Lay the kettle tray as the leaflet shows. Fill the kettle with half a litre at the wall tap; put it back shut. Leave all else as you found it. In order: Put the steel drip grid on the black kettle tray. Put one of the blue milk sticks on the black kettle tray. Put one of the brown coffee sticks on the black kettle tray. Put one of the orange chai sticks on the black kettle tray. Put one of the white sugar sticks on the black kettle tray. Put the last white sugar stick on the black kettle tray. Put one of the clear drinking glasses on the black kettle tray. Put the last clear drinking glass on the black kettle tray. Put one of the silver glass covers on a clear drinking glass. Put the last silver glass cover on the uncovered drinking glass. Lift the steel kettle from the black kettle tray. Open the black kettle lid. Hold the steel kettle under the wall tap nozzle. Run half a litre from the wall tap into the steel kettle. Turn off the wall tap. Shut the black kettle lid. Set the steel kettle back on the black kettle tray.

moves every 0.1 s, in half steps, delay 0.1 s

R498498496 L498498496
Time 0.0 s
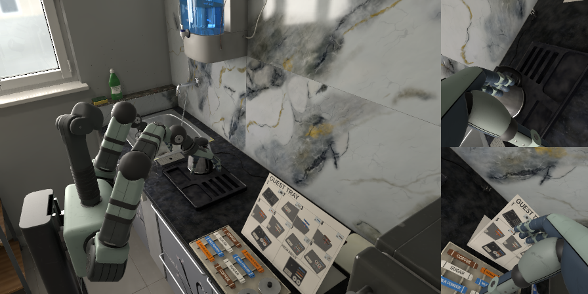C531 R480684526500600500594501534080t513490603i518589604m503590605r489590602e437631452 L425709602500600499406500466081t513510603i518411604m503410605r489410602e408631542

E490501
E466504
E433509
E402513
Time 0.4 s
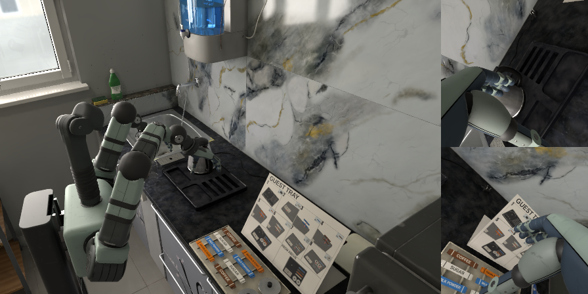C531 R480684525500600500594501534080t513490603i518589604m503590605r489590602e437631452 L425709602500600499406500466081t513510603i518411604m503410605r489410602e408631542

E381516
E376516
E388514
E416511
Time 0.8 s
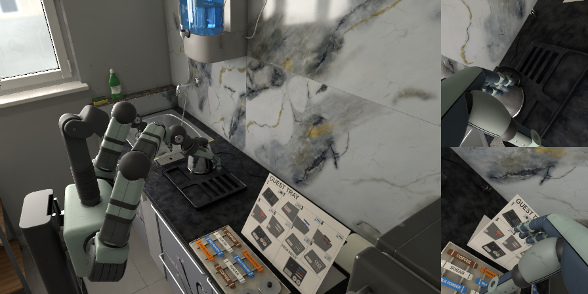C531 R480684525500600500594501534080t513490603i518589604m503590605r489590602e437631452 L425709601500600499406500466081t513510603i518411604m503410605r489410602e408631542

E451506
hold
hold
hold
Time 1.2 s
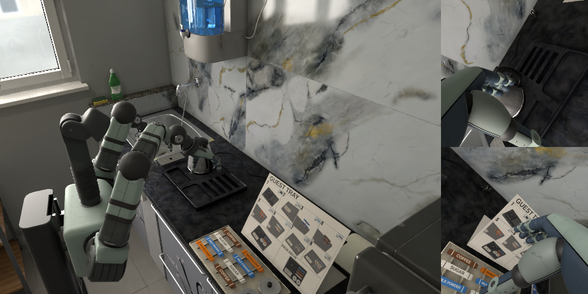C531 R480684525500600500594501534080t513490603i518589604m503590605r489590602e437631452 L425709602500600499406500466081t513510603i518411604m503410605r489410602e408631542

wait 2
L499498497
hold
Lr500503501
Li501500500m501500500r500520500
Li502500500r501549484
Lm502500500r502551462
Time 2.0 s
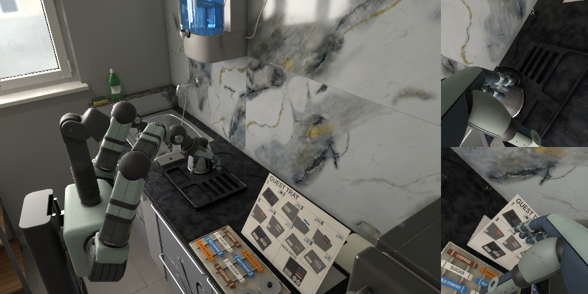C531 R480684525500600500594501534080t513490603i518589604m503590605r489590602e437631452 L425709602500600499406500466081t513510603i519411604m504411605r490434601e408631542

Lr502533458
hold
hold
Lr500501495
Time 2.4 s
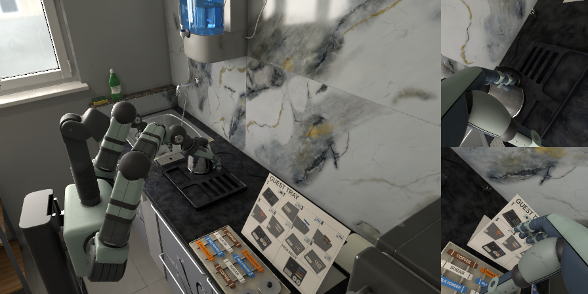C531 R480684525500600500594501534080t513490603i518589604m503590605r489590602e437631452 L425709602500600499406500466081t513511603i520411604m505411605r491467560e408631542

L497500501500498500500t500499500i500501500m500501500r500500496
L496508518499490497500
L493518536499480496500r500499498
L490528556498472493500
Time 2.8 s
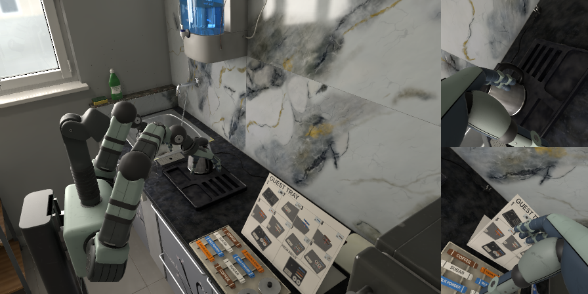C531 R480684525500600500594501534080t513490603i518589604m503590605r489590602e437631452 L424711606502600498409501459081t513509603i520412604m505411605r491467556e408632545

L489534566499468491500
L489538572499466491500
L491538571499464491500
L493538572499464491500
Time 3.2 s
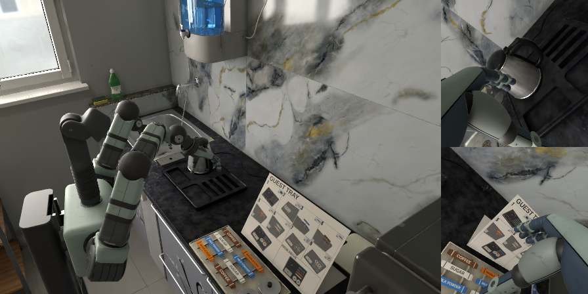C531 R480684526500600500594501534080t513490603i518589604m503590605r489590602e437631452 L422719622509600498423505437081t513510603i520412604m505411605r491466555e407637557

L496538569499466491500
L499538568499464491500
L499538568499464491500e514540543
L500540566497464490500
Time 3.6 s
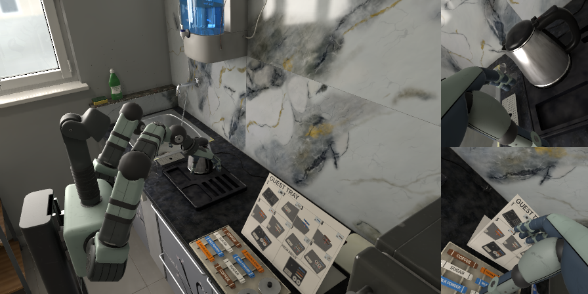C531 R480684525500600500594501534080t513490603i518589604m503590605r489590602e437631452 L422728638515599499443508418081t513510603i520412604m505411605r491466555e409644567

L503542563497464490500
L502540560499466491500
L501536558498466493500
L502536554498464493500
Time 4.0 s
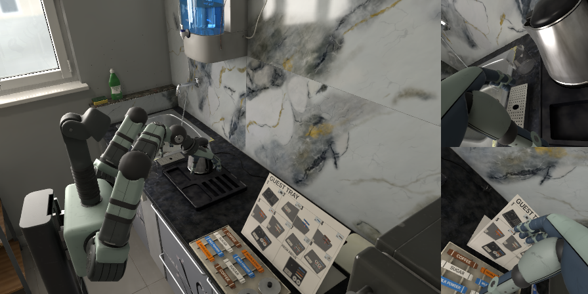C531 R480684526500600500594501534080t513490603i518589604m503590605r489590602e437631452 L423739654522598501470508405081t513510603i520412604m505411605r491466555e410652575

L501536551499464491500
L499534549499464491500
L496532547499464491500
L494528545499464491500
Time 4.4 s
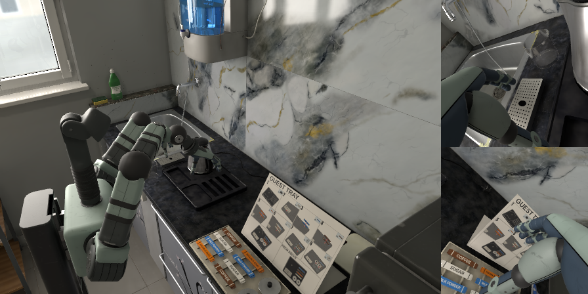C531 R480684526500600500594501534080t513490603i518589604m503590605r489590602e437631452 L423746664526596506494508400081t513510603i520412604m505411605r491466555e411660580

L493526542499464491500
L491526542497464490500
L490524541496466492500
L486522540498466493500
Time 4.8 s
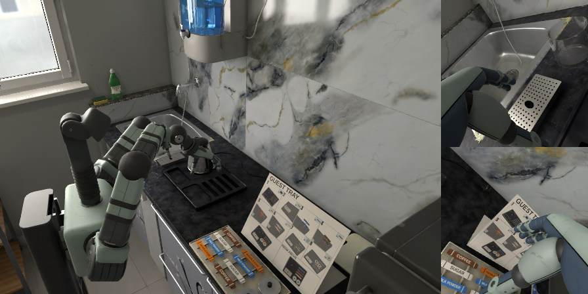C531 R480684525500600500594501534080t513490603i518589604m503590605r489590602e437631452 L422752674530595511521505402081t513510603i520412604m505411605r491466555e410668585

L484522539499464491500
L484520539499466491500
L485518537498470493500
L487514529498474495500
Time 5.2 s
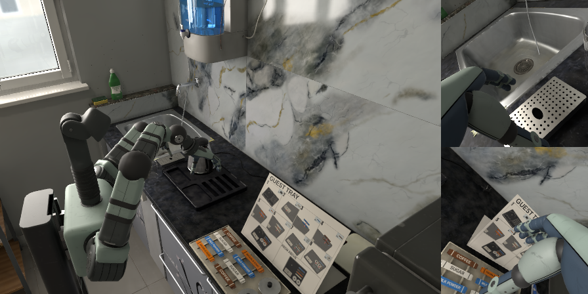C531 R480684526500600500594501534080t513490603i518589604m503590605r489590602e437631452 L418758684532593518548501412081t513510603i520412604m505411605r491466555e408677590

L491508520499482496500
L495502509
hold
L499498496500500500500
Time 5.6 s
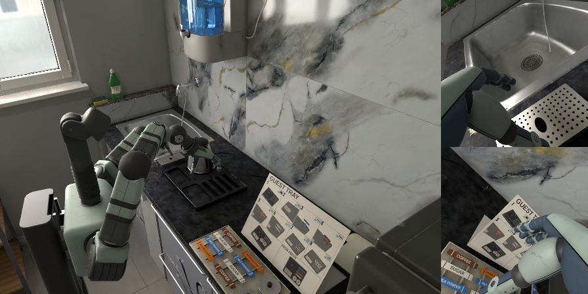C531 R480684526500600500594501534080t513490603i518589604m503590605r489590602e437631451 L417759687532593520553500415081t513510603i520412604m505411605r491466555e407681592

hold
R499500497
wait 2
L498496495
L496494492
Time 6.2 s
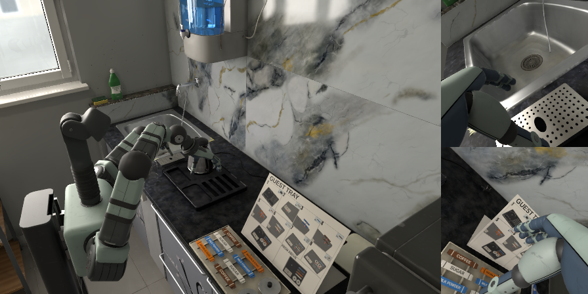C531 R480684526500600500594501534080t513490603i518589604m503590605r489590602e437631452 L417759687532593520553500415081t513510603i520412604m505411605r491466555e407681592

hold
hold
hold
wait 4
L506514496
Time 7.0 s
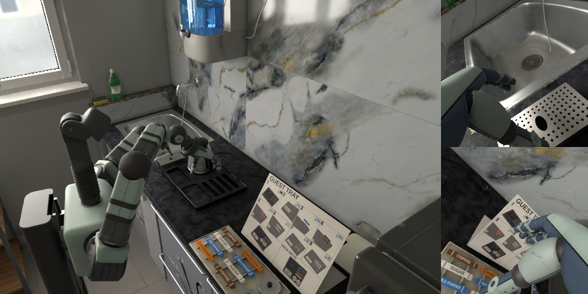C531 R480684526500600500594501534080t513490603i518589604m503590605r489590602e437631452 L417759686532593520553500415081t513510603i520412604m505411605r491466555e407681591

L510532495500498500500
L510546495
L510550495500498500500
L506544496
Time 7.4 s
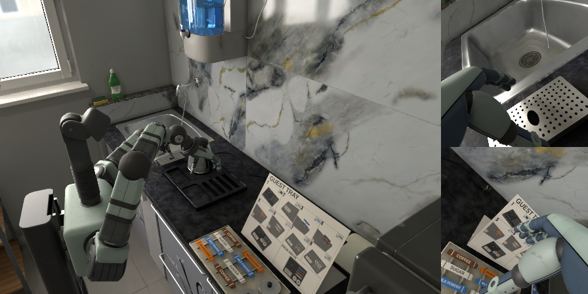C531 R480684526500600500594501534080t513490603i518589604m503590605r489590602e437631452 L419767686531593520553500416081t513510603i520412604m505411605r491466555e408689592

L502532494
L499516496
hold
hold
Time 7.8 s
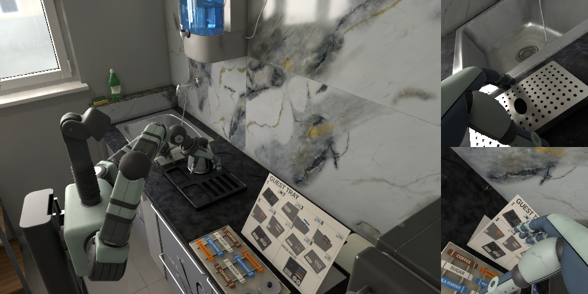C531 R480684525500600500594501534080t513490603i518589604m503590605r489590602e437631452 L420773686531593520554500416081t513510603i520412604m505411605r491466555e408693592

hold
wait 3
Lt500492501i500506501m500503500
Lt500491501i500508501m500507500
Lt500492501i500508501m500510500
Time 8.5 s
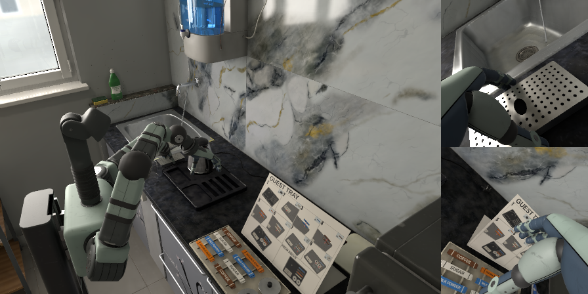C531 R480684526500600500594501534080t513490603i518589604m503590605r489590602e437631452 L420773686531593520554500416075t513504604i520417605m505414605r491466555e408693592

Lt500494500i500506500m500506500
Li500501500m500505500
Lt500495500i500501500m500501500
Lt500487501i500506501m500506500r500500498
Lt501479500i500511501m500510499
L498486495t501477499i499512501m500512499r500500497
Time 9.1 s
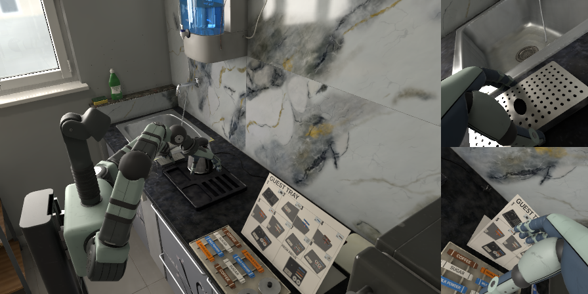C531 R480684526500600500594501534080t513490603i518589604m503590605r489590602e437631452 L420773686531593520554500416066t513499604i520420605m505420605r491466554e408693592

L498464495t501476499i499513501m500513499
L501440492502504501500r500500498e510456489
L503424480502514501500r500500498
L507418464500524500500r500500498
